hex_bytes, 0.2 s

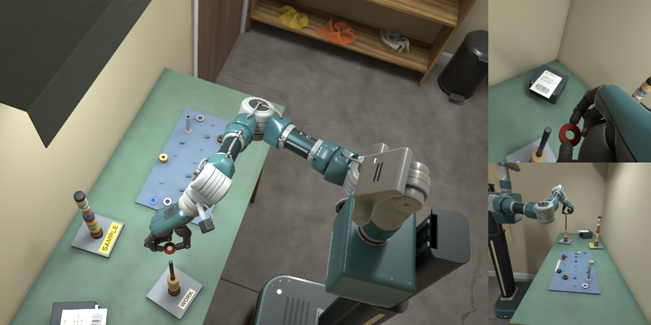R -81 1058 384, 5 94 -33, -99 1 -13, 14, tips 17 25 106, 18 66 108, 6 44 66, -10 42 58, -21 41 53. Camera 1332, 8 85 52, 100 -10 0

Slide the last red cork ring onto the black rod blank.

83F7FE81882680C811E23800800800800800800800800800800800800800800800
